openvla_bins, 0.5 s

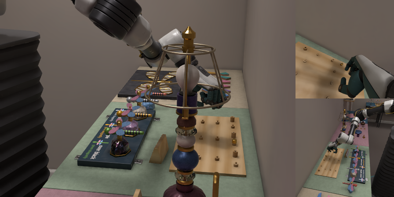R 180 34 1276, -1 96 29, 92 11 -36, 12, tips 17 27 106, 18 66 108, 7 44 74, -10 40 66, -21 39 60. Base. Camera 526, 0 -95 -30

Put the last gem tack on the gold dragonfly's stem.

183 176 110 131 135 130 33 128 128 128 128 128 128 128 128 128 128 128 128 128 128 128 128 128 128
